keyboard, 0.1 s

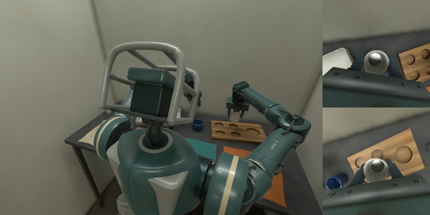R 410 514 781, 15 94 30, 91 -1 -42, 57. L 201 507 936, 28 91 30, 72 1 -69, 57. Base. Camera 635, -3 49 87, 100 6 0

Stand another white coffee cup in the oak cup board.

R> d2 f4 w2 x3 L> x3
